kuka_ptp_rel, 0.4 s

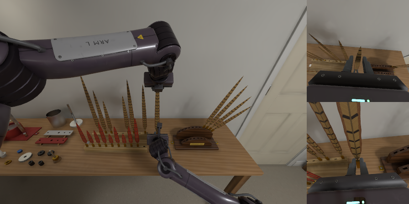R joints 34 17 -62 94 35 -62 -149, 637 -23 118, 87 0 -50, 0 -100 0, 11. L joints 130 5 -104 76 -74 -2 161, 640 -21 423, 71 0 -71, 0 -100 0, 28. Torso joints 698. Base. Head 0 31. Camera 146 -1 651, 85 0 -53, 0 -100 0

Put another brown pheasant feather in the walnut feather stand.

R: PTP_REL {A1 -3.92, A2 2.71, A3 9.77, A4 3.50, A5 -9.17, A6 1.23, A7 1.38}
R: GRIP(7.1)
L: PTP_REL {A1 1.64, A2 6.09, A3 2.58, A4 10.16, A5 -2.99, A6 -1.11, A7 3.71}
SET_torso({t1 -0.8})
